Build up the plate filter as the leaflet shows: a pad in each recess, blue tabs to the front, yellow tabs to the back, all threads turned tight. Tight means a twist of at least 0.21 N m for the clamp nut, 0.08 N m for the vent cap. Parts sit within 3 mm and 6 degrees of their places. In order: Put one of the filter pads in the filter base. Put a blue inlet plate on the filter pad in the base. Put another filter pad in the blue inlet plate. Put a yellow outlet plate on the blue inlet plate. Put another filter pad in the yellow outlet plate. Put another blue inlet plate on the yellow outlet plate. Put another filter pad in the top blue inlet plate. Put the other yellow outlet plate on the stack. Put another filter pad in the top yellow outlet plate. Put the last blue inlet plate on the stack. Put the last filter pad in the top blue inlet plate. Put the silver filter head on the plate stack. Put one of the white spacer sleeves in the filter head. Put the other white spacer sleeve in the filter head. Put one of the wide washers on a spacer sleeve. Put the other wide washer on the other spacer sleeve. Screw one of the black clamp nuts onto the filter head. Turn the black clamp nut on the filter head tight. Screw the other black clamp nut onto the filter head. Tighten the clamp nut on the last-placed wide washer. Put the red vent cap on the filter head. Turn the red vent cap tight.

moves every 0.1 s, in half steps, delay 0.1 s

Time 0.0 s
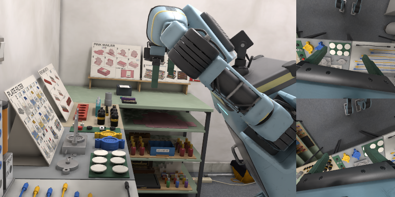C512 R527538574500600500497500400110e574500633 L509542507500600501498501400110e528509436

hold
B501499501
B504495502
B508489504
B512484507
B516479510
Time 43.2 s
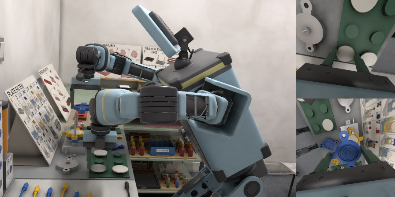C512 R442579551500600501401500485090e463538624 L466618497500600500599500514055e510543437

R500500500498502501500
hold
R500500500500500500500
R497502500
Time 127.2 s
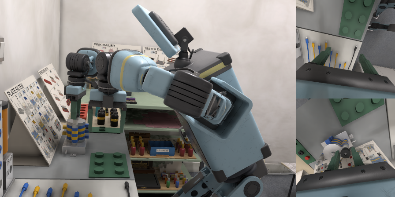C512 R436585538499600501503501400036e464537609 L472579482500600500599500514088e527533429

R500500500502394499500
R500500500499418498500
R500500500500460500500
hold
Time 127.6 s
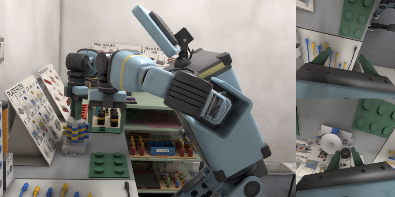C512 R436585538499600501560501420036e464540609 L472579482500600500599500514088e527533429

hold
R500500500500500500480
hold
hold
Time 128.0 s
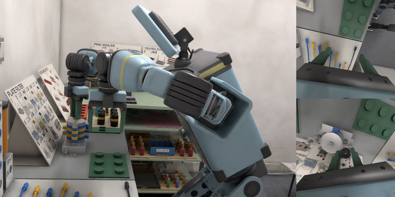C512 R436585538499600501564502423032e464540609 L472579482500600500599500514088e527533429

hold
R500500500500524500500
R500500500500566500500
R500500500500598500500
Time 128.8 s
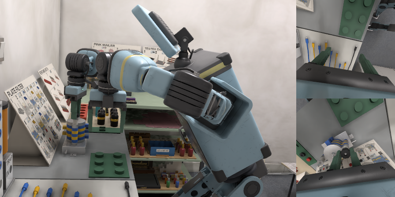C512 R436585538500600501478501402027e464539609 L472579482500600500599500514088e527533429

R500500500500608503500
R500500500500608503500
R500500500500608503500
R500500500500608503500
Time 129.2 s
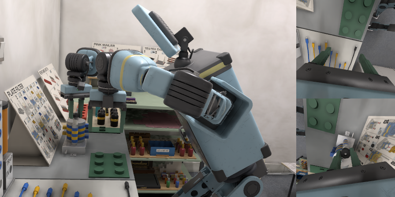C512 R436585538500600501415501447027e465536609 L472579482500600500599500514088e527533429

R500500500500610503500
R500500500501610502500e506482498
R500500500501608502500
R500500500501608502500
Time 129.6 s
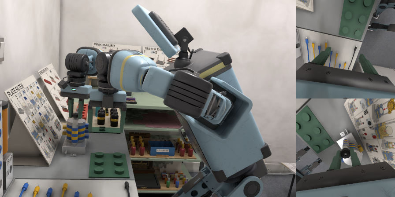C512 R436585538500600501403500526027e465534609 L472579483500600500599500514088e527533429

R500500500501608502500
R500500500502608503500
R500500500502608503500
R500498500501610502500
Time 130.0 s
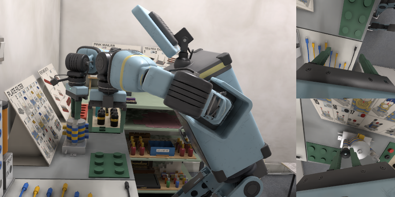C512 R436586538500600501451500587027e466531609 L472579483500600500599500514088e527534429

R500498500501608502500e508478494
R500498500501608502500
R500498500503610500500
R500498500503610500500
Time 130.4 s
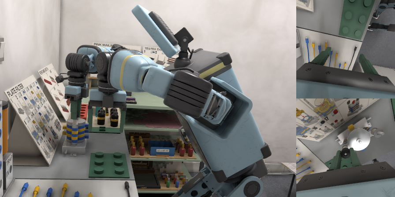C512 R436586538500600500529500596027e467528609 L472579483500600500599500514088e527533429

R498498501503608500500
R500498500503608500500
R500498500503608500500
R500498500503610500500
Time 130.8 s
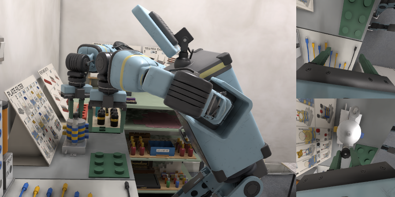C512 R436586538499600500588501547027e469525608 L472579483500600500599500514088e527533429

R500498500502610499500e513478488
R500498500502584499500
R500498500502542499500
hold
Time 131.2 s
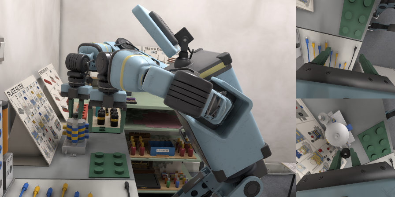C512 R436586538499600501598501481027e471521606 L472579482500600500599500514088e527533429

hold
R500498500500500500510
R500498500501500502509
R501500502
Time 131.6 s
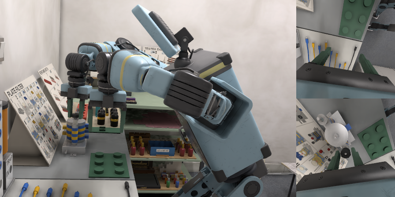C512 R435585538499600500598501479037e471521606 L472579482500600500599500514088e527533429

R501502502502500499500
R500500500502492499500
R500500500502456499500
R500500500500418500500
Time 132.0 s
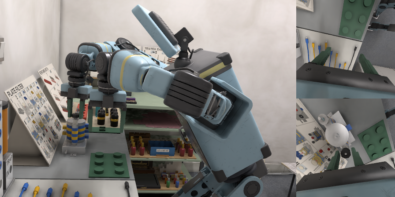C512 R436585538499600501598501481036e471521605 L472579483500600500599500514088e527533429

R498502501499398498500
R500500500499394498500
R500500500500394500500
R500500500500394500500
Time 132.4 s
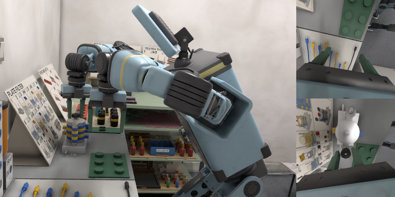C512 R436585538500600501588500547036e469524607 L472579483500600500599500514088e527533429

R500500500502392499500
R500500500500394500500
R500500500500394500500
R500500500500394500500
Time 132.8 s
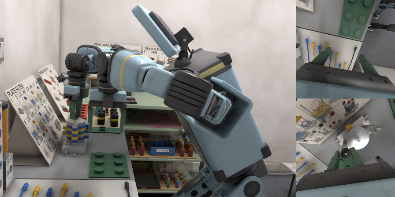C512 R436585538499600501528499596036e467528608 L472579482500600500599500514088e527533429

R500500500500394500500e497508502
R500500500500394500500
R500500500500396500500
R500502500502394499500
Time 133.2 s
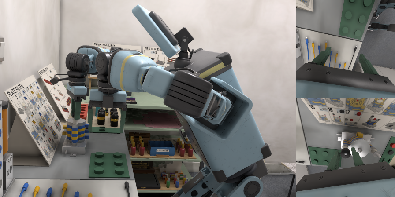C512 R436585538499600501444499583036e466531609 L472579482500600500599500514088e527533429

R500500500502394499500
R500500500500392500500
R500500500499394498500
R500500500500394500500
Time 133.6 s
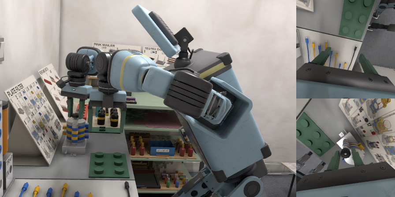C512 R436585538499600501402499519036e465534609 L472579482500600500599500514088e527533429

R500500500500394500500
R500502500502394499500e500504500
R500500500502394499500
R500498500500392500500
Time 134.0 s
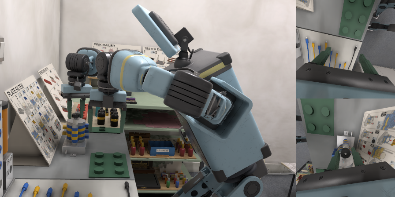C512 R436585538499600502417500444036e465536609 L472579483500600500599500514088e527533429

R500500500499394498500
R500500500502394499500
R500502500502394499500
R500500500500392500500
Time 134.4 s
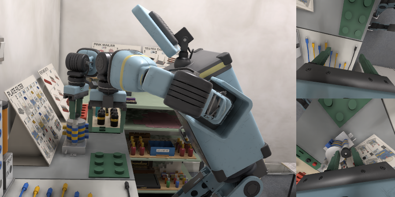C512 R436585538499600501471501404036e464538609 L472579483500600500599500514088e527533429

R500500500500392500500
R500500500500400500500
R500500500500438500500
R500500500
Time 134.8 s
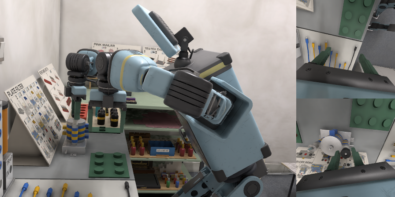C512 R436585538499600501551501414036e464540609 L472579483500600500599500514088e527533429

hold
R500500500500500500480
hold
hold
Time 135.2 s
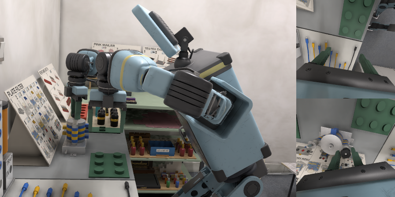C512 R436585538499600501555501417028e464540609 L472579482500600500599500514088e527533429

hold
R500500500502508499500
R500500500500544500500
R500500500500584500500e503488500
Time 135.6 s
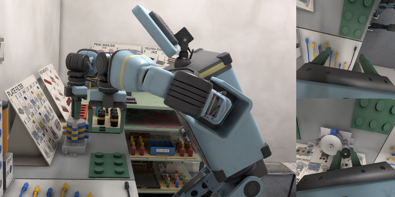C512 R436585538499600501553501415027e464540609 L472579482500600500599500514088e527533429

R500500500500604500500
R500500500500606500500
R500500500500604500500
R500500500500606500500
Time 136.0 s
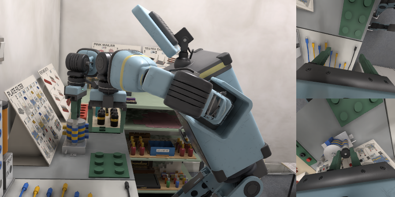C512 R436585538500600501478501402027e464538609 L472579482500600500599500514088e527533429

R500500500501606502500
R500500500501606502500
R500500500501608502500e504486499
R500500500501606502500
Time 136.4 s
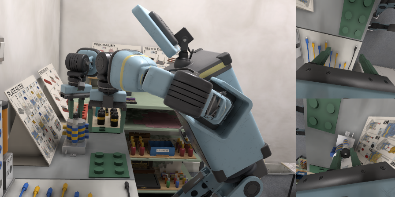C512 R436585538500600501415500447027e465537609 L472579483500600500599500514088e527533429

R500500500501606502500
R500500500501606502500
R500498500501606502500
R500498500501608502500e506482498
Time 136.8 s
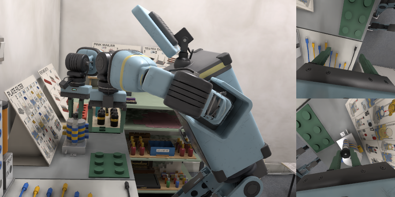C512 R436586538500600501402500522027e465535609 L472579483500600500599500514088e527534429

R500498500501606502500
R500498500501606502500
R500498500501606502500
R500498500501606502500
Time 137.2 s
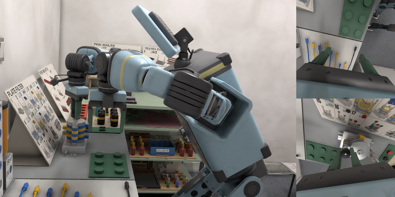C512 R436586538500600500447500585027e466532609 L472579483500600500599500514088e527534429

R500498500501606502500
R500498500503608500500
R500498500503608500500e510480493
R500498500503606500500
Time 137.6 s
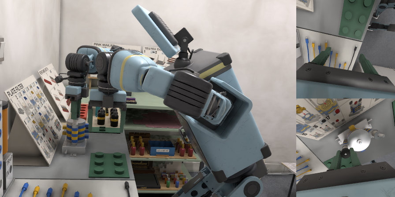C512 R436586538500600500522500597027e467529609 L472579483500600500599500514088e527534429

R500498500503606500500
R500498500503606500500
R500498500503606500500
R500498500503606500500
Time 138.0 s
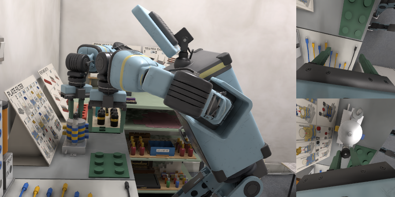C512 R436586538499600500585500553027e468526608 L472579483500600500599500514088e527533429

R500498500502608499500e513478488
R500498500500600500500
R500498500500562500500
R500498500500524500500
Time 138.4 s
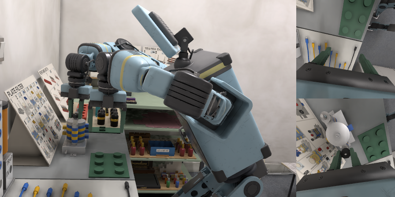C512 R436586538499600501599501483027e471522606 L472579482500600500599500514088e527534429

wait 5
R500496500
hold
hold
R500496500500500500510
R500496500500500500509
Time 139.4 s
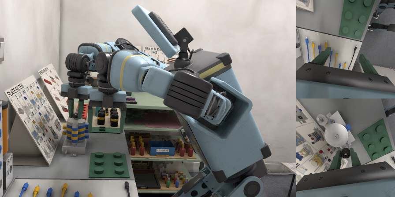C512 R436586538499600501598501479027e471521606 L472579482500600500599500514088e527534429

hold
hold
R500502500502476499500
R500502500502434499500
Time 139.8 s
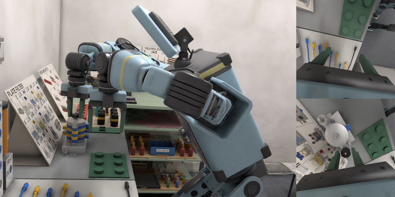C512 R436585538499600501598501479036e471521606 L472579482500600500599500514088e527534429

R500500500500406500500
R500500500500396500500
R500500500500394500500
R500500500500394500500
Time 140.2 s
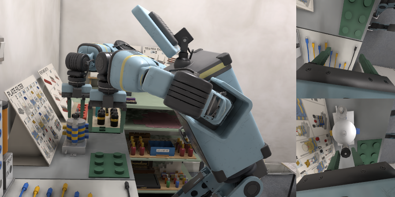C512 R436585538499600501592500538036e469524607 L472579483500600500599500514088e527534429

R500500500500394500500
R500500500502394499500
R500500500502394499500
R500500500500394500500
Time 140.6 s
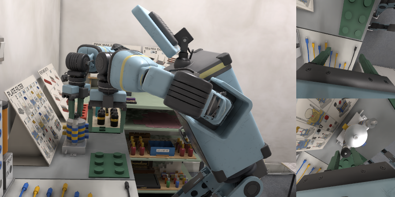C512 R436585538499600501538499592036e468528608 L472579483500600500599500514088e527534429

R500500500500394500500e496508505
R500500500500394500500
R500500500500394500500
R500502500500394497500
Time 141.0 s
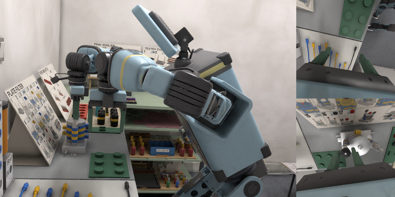C512 R436585538499600501462498592036e467530608 L472579483500600500599500514088e527533429

R500500500500394497500
R500500500500396500500
R500500500500394500500
R500500500500394500500
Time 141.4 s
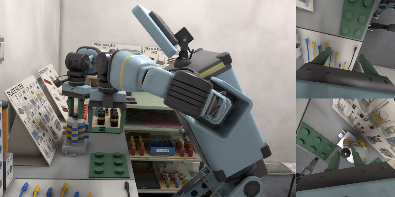C512 R436585538499600501408499538036e465534609 L472579482500600500599500514088e527533429

R500500500500394500500e498504501
R500500500500394500500
R500500500500394500500
R500502500502394499500
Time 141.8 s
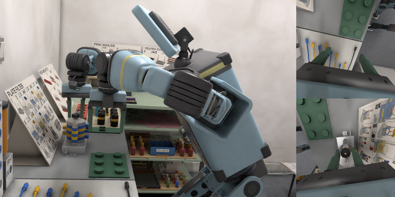C512 R436585538499600501408499462036e465535609 L472579482500600500599500514088e527533429

R500500500502394499500
R500500500502394499500
R500500500500394500500
R500500500499394498500
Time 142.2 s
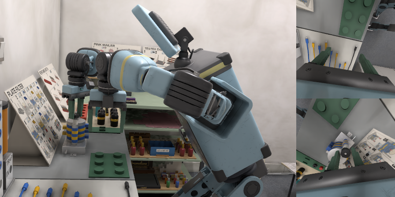C512 R436585538499600502461501408036e464538609 L472579482500600500599500514088e527533429

R500500500500394497500
R500500500502394499500
R500500500500416500500
R500500500500458500500
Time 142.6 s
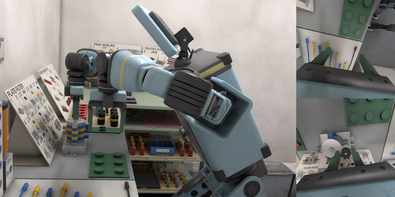C512 R436585538500600501538501407036e464540609 L472579482500600500599500514088e527533429

hold
hold
R500500500500500500480
hold
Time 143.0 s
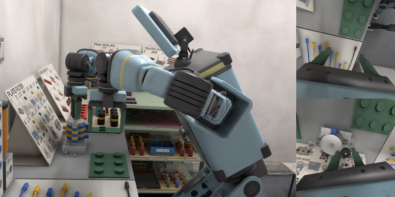C512 R436585538500600501554501416036e464540609 L472579482500600500599500514088e527533429

hold
R500500500
R500500500500524500500e502490499
R500500500500566500500
